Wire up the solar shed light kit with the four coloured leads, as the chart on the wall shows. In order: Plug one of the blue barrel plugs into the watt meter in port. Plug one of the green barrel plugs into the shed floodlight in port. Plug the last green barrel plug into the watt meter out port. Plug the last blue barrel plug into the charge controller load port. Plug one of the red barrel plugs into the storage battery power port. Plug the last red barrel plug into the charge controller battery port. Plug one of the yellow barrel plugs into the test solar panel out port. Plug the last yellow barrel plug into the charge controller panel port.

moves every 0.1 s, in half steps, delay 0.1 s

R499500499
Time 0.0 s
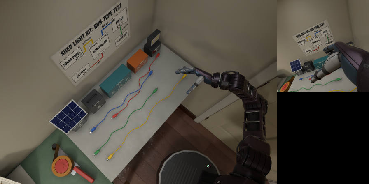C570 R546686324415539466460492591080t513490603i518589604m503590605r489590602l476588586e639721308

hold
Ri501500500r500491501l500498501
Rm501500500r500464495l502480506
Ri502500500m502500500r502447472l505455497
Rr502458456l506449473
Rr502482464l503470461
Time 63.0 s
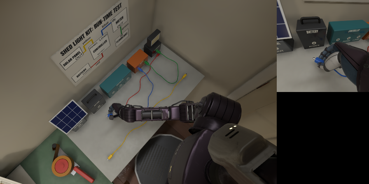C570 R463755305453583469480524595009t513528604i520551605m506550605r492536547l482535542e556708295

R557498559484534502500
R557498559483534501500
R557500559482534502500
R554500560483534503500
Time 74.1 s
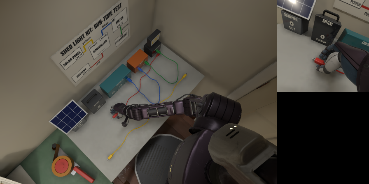C570 R466766306468592479431493572026t512520604i520558606m505559605r492534555l482532549e560706303

hold
Rt500505500i500494500m500495500
hold
Ri500494500m500495500
Rt500504500i500494500m500495500
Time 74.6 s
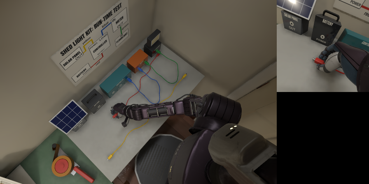C570 R466766306468592479431492572018t513524604i520553606m505556605r492534555l482532549e560706302

Ri500494500m500495500
Rt500504500i500493499m500494499
Rt500499500i500498499m500494500
Rm500495500
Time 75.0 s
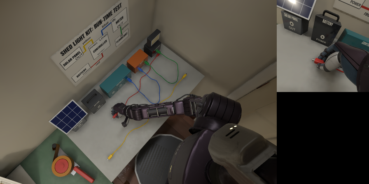C570 R466766306468592479431492572011t512526605i520549606m506551605r492534555l482532549e560706302

Rt501505499i499496499m500499500
Rt502515496i499492498m499497498r500500498l501501499
Rt502522493i498489496m499493496l501501498
Rt502522492i497488495m499491495r500500497
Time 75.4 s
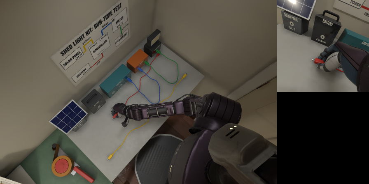C570 R466766306468592479431492572010t512527604i521548606m505550605r492534554l482533549e560706302

Ri497487495m499490495l500500498
Rt503521492r500500498l500500498
Rr500500498
Rm500491496r500500498l501501498
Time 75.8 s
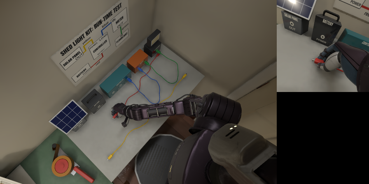C570 R466766306468592479431492572008t512527604i521547606m505550605r492534552l482533546e560706302

hold
Rr500500498l500500498
R501498498499500497500
R502490497498500496500
R502474489495500497500t503518494i496489496m499492497r500501498l500501499
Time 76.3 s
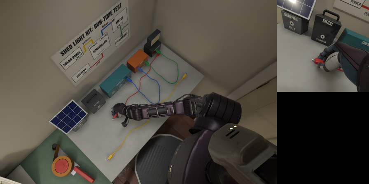C570 R466766306469593479431493572008t512527604i521547606m506550605r492534549l482533544e560706303

R504454476494500498500t503515495i497491496m499493497
R502446453497498508500e522500496
R496446423506492521500r499501499l500501500
R489452401511488531500t503518494i497489496
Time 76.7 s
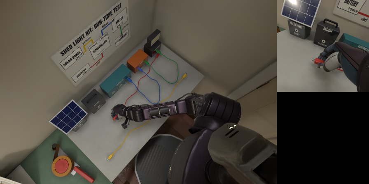C570 R467757300467591476431493572009t512527605i521547606m505550605r492535547l482535543e563705304

R484454394513488535500t503520493m499492496r500501500
R482452397513488535500t504522491i497487495m499491495r500501500
R481444399511488534500t504521492m500491496e514510421
R475438407506488531500
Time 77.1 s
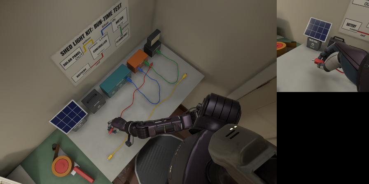C570 R463747280449583480429471564008t512527604i521547606m505549605r492536547l482535543e568709288

R473430415503490528500t503519493i497489496m500493497
R468422426499490523500t503517494i497490496
R465414433494490520500t503516494i497491496m499494497
R462408446492490516500e464504496
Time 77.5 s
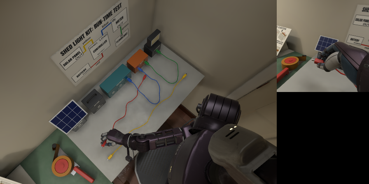C570 R457732264436573477431458559009t512527605i521547606m506550605r491536547l482535543e568709277

R460404452489492512500t503516495e456504502
R463416468488498511500t503517494i497490496e457502496
R472436491486508510500t504519493i497489496m500493497
R488476521488518507500t503516495i498491497m500494498e496500481
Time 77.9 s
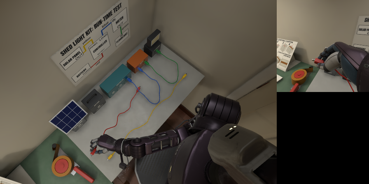C570 R450714255431565470433456560009t512527604i520547606m505549605r491536547l482535543e560710275

R509522552493530503500e516500498
R523558570496536499500i498490496e526500519
R528570581496540499500m499494497e522498532
R526572580494540498500e511498541
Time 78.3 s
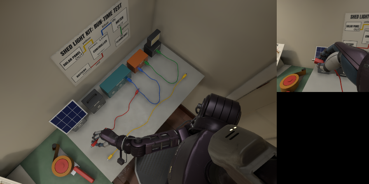C570 R452719266424563481447459574009t512526604i521547606m506549605r491536547l482535543e561710275

R524570576489538498500t503518494i497490496m499493497e500500548
R518562567486536496500t504521493i497489496m499493497e493500536
R515554560482534495500t504523491i497488495m499492496e492500512
R511544548477532494500t503520492i497488495e493500500
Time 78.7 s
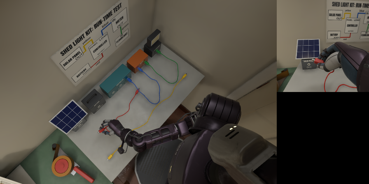C570 R456732282423563496468466588009t512527605i521547606m505549605r491536547l482535543e562710283

R509540540473528494500t503522492i496487495m500491496e488500507
R504534534471526493500t503520492i497488495m500492496e483500518
R502530533469524492500t503516495i498490496m500494497e481498521
R503528528468522493500t503518494i498489496e483500518
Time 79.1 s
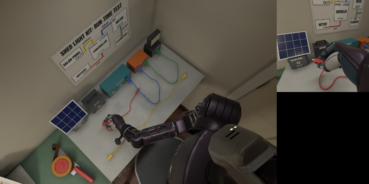C570 R458740290425566499485485598009t512527604i520547606m505549605r491536547l482535543e560710285

R501524524468520493500t504520492i497488495m500492496e486500507
R500522522468520493500t503516494i497490496m500494497e487500498
R499518519467520495500e486500496
R498518518467520495500t503516495
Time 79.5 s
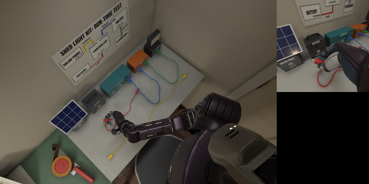C570 R459745296427568494499507600009t512526604i520547606m505549605r491536547l482535543e557710287

R497518515466518494500
R497518515466518494500
R498516513466518497500
R498516513466518497500
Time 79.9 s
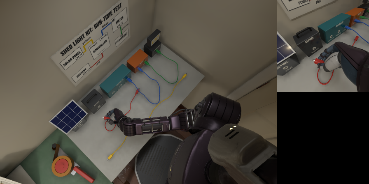C570 R458749299428568487512531594009t512526605i519547606m505549604r491536547l482535543e555710286

R497516515466518497500
R496516517467520495500
R494516516467520495500
R494516516467520495500e477496516
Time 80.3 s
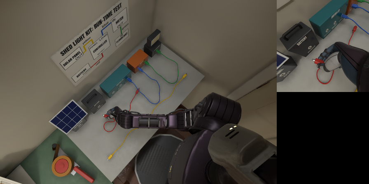C570 R458752302427566481525551582009t512526605i519547606m505549604r491536547l482535543e552710286

R493516514467520495500e477494531
R492516516470520494500t503518494e477492538
R489516517472518496500t503517494i499491496m500495498e475490538
R489514517476516496500e477490535
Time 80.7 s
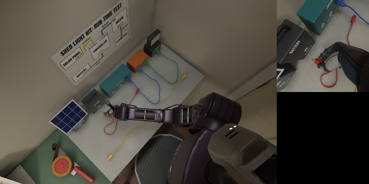C570 R456755305427564477537566565009t512526605i520547606m505549605r491536547l482535543e547709290

R487512516480514494500e477490528
R488508511484510494500t502516495e477492523
R490504508491508496500e482492519
R494502506495504497500e490494515
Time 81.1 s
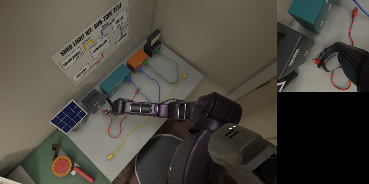C570 R454758308426563475545573552009t512527604i521547606m506549605r491536547l482535543e542707296

hold
hold
hold
R498500499498502499500
R497502501497504498500
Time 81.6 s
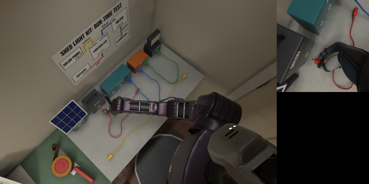C570 R453758309427563475546573550009t512527604i521547605m506549605r491536547l482535543e541706298

R493502503498506496500
R492502504496508495500
R492502504496508495500
R494502506496508495500
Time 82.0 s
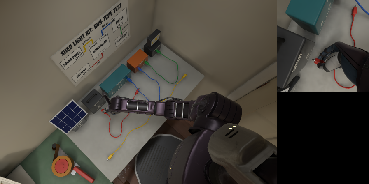C570 R452758310427565477550573546009t512527604i521547605m506549605r491536547l482535543e538706298

R494502506496508495500
R494502506
R492502504499504497500t503516495i497491497
R492500504
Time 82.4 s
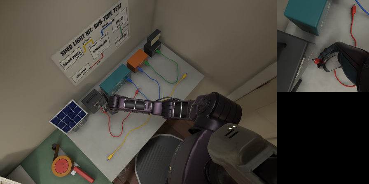C570 R451759311428566478554573542009t512527604i521547605m506549605r491536547l482535543e535705298

R492498504
R492498504
R492500504
R492500504
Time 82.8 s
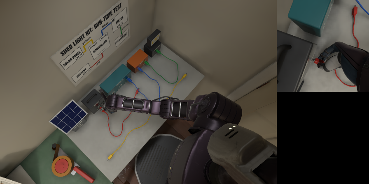C570 R449759313428567479555572542009t512527604i520548606m506549605r491536547l482535543e533704298

hold
Rt504517494m499493497
Rt504519493i498489496
R497500501t505521492i498488495m499491496
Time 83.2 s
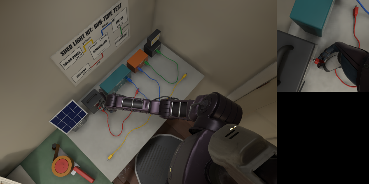C570 R449759313428567479555572542009t512527604i519548606m506550605r491536547l482535543e532704298

Rt505522492
R496498502t506527488i498485493m499488494
R493498503t506528487
R489498505i496485493
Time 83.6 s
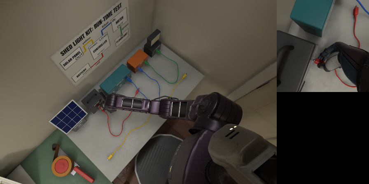C570 R449759313429567479555572542008t512527604i522547606m505549605r491536547l482535543e532704298

R487496506499500502500
R487496506
R487498508
R484498509
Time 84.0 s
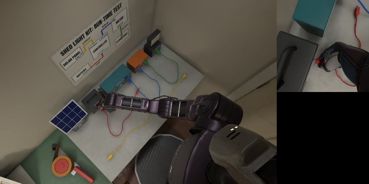C570 R448759314428566478555573541008t510528604i518548606m505550605r491536547l482535543e531703299

R483498511
R484498509
hold
hold
